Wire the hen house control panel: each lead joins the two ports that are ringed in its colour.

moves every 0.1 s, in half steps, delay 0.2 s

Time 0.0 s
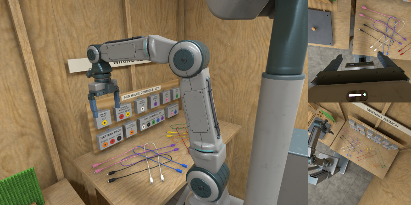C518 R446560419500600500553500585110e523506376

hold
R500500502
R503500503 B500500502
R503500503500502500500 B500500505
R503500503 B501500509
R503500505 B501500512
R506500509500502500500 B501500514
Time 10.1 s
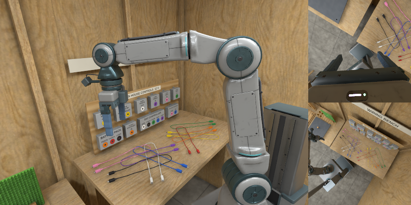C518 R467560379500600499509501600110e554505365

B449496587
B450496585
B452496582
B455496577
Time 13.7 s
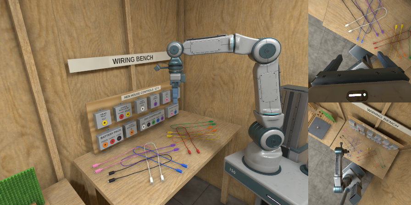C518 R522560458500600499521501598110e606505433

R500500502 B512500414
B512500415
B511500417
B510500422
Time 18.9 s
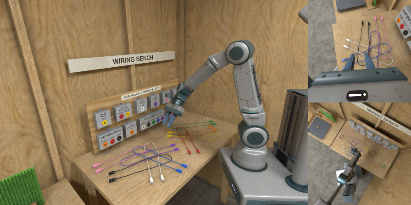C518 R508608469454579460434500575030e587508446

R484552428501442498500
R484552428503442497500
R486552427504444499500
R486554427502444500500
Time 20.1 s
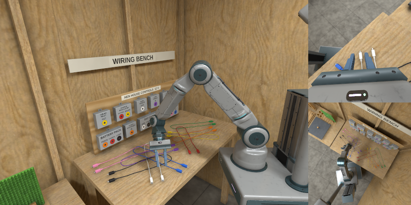C518 R502645434506582443401500489030e550527447

hold
hold
hold
hold
hold
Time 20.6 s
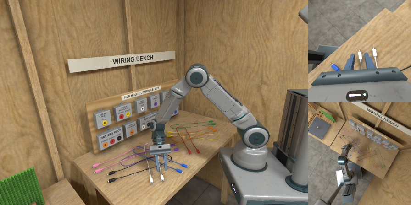C518 R501650434506582443401500488030e546530448

R500504500
R500508502
R499510502
R499510504500498500500
R499512504
R499512504
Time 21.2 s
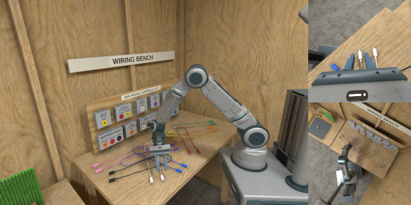C518 R501651434506582443401500488030e545531449

R499510502
R499510502500498500500
R499510502
R499510502
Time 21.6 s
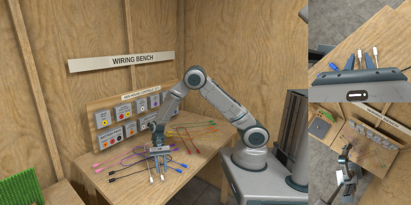C518 R501653435507582443401500487030e544533449

R499510502
R499510502502498500500
R499510502
R498510500
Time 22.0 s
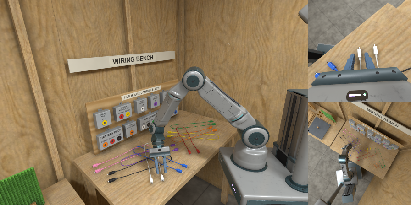C518 R501656435508582443401500486030e542535450

R500510500
R500508500
R501506498
R501506496
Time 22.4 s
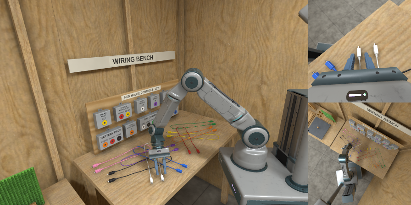C518 R501657436508582444401500485030e541536450

R502506491
R502506491
R502506491
R500506494
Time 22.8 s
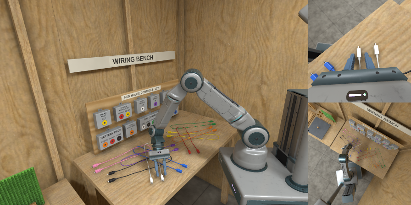C518 R501659434508582444401500486030e540536450

R500506494e494504493
R500506492e496504493
R502506491e497504495
R502506491e497504497
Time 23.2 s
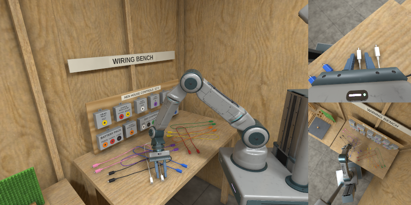C518 R501660433508582444401500485030e540537449

R500500500
hold
hold
hold
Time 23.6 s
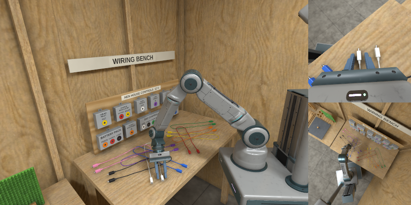C518 R501660433509582444401500485030e540537449

hold
hold
R500500500500500500470
hold
hold
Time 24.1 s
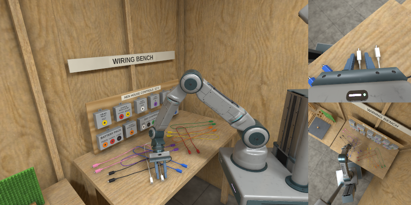C518 R501660433508582444401500485018e540537449

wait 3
R500480500
R500458500
R501428504498502500500
R501410506498504500500
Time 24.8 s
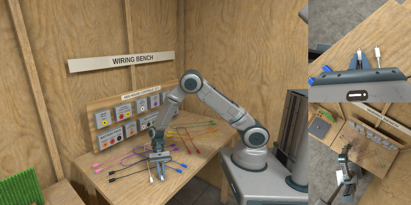C518 R501659433509582444401500486011e540536449

R500396516500508500500
R500390523500512500500
R497388530500516500500
R498388532500518498500
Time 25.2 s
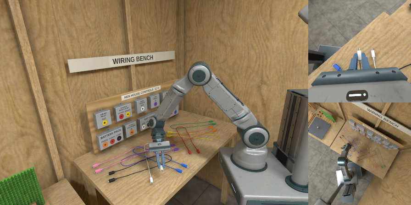C518 R501640435506582443401500490011e554524447

R498388533500518498500e561462489
R497390536498520500500
R495394545498528500500
R495400553500536500500
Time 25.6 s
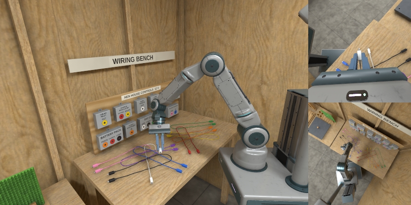C518 R500620440500582443400500501011e564517446

R493414564500546500500
R492432566500552500500
R492458568498558500500
R492478568500558500500
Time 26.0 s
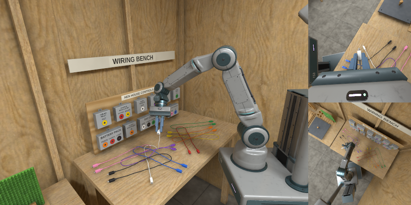C518 R499598452483582445404500529011e578510445

R494496566500558500500
R491504564500558500500
R491508564500560500500
R494510566500560500500
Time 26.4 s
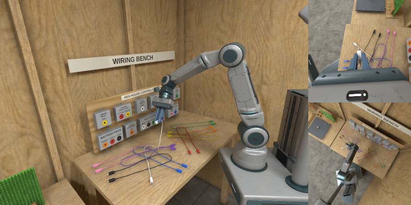C518 R497594466463582456423500564011e584509445

R493510564500558500500
R493508564500558500500
R493508564500558500500
R493508564500558500500
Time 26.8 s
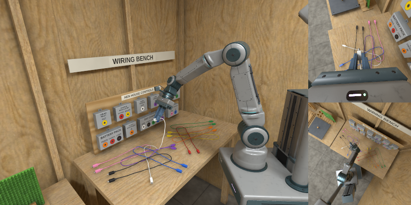C518 R496596479449582474456501590011e587508445

R491508564500558500500
R491508564500558500500
R493510564502558500500
R494512566500558498500
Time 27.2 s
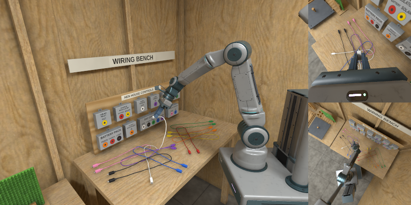C518 R494598492443582496495501600011e587508444

R491520570500558498500
R489532579500558500500e438518491
R491552585502554500500
R491568587500546500500
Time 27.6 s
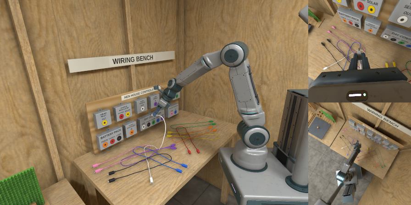C518 R493601505447583519534501594012e579510443

R491582585500536500500
R492586582500528500500
R490588575500520500500
R489588569500516500500
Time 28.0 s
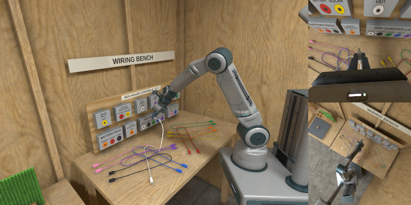C518 R490615523455583534561501580012e562518448

R483584564500512502500
R475576558502508501500
R472568551500506500500
R467562541
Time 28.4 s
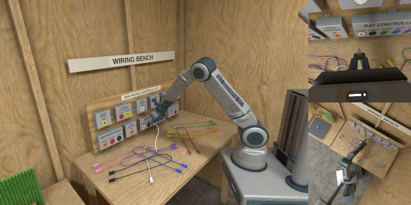C518 R488631535459583538568501573012e554526458

R471550532
R479534522
R489516513
hold
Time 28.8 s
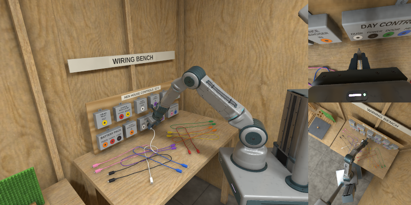C518 R482645544460583539570501571012e545538469

hold
hold
hold
hold
R497500503
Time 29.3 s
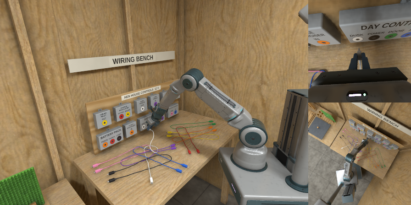C518 R481646545460583539570501571012e545539469

R493498506
R489498507502500501500
R489498507
R491500506
R491500506
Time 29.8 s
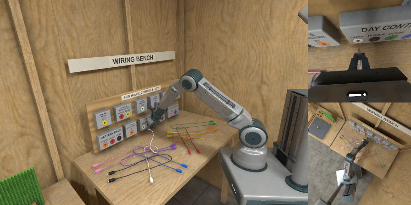C518 R479645546459582540570501571012e544540469

R489498507
R490498509
R492500510
R492500510
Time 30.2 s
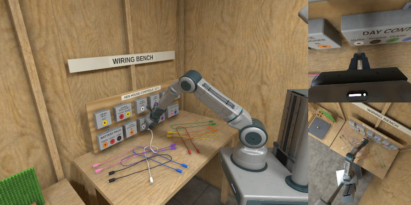C518 R477645548459582540570500571012e542542469

R492498510
R492500508
R492500508
R492500508
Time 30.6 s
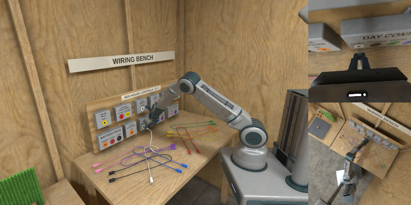C518 R476645550459582540570500571012e541544469

R490498509
R490498509
R488498511
R487498514
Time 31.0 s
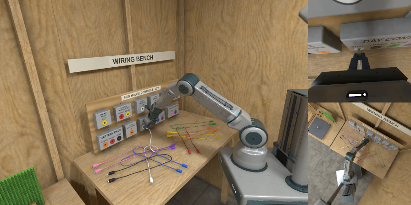C518 R474645551459582540570501571011e539546469

R483498515
R483498515
R482498517
R478498520
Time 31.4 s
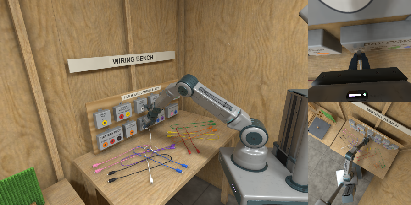C518 R473645552460583539570501571011e538548469

R497502503500500500500
R497502503502500501500
hold
hold
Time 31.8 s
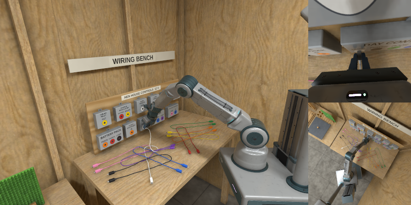C518 R473645552461583539570500571011e538548469

hold
hold
R498500500503500503500
R500500500
R502498500
